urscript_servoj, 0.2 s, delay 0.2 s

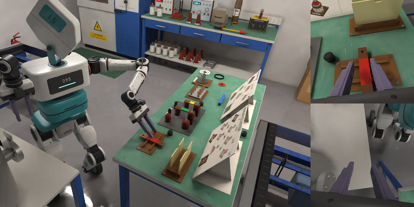R joints 6 132 27 122 -37 91 -139, 278 -277 269, 0 0 -100, 0 100 0, 44. L joints 94 50 -105 113 -135 74 90, 582 267 47, 64 19 -74, 29 -96 0, 41. Torso joints 268. Base. Camera 1273 -476 938, -56 61 -56, 71 71 6
servoj([0.1117, 2.3058, 0.4758, 2.1345, -0.6480, 1.5819, -2.4246]) # right
rq_move(167) # right
servoj([1.6480, 0.8788, -1.8409, 1.9690, -2.3611, 1.2875, 1.5727]) # left
rq_move(172) # left
set_torso([0.268])
set_base([0.000, 0.000, 0.0000])

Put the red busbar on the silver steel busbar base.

servoj([1.6430, 0.8711, -1.8390, 1.9661, -2.3643, 1.2877, 1.5778]) # left
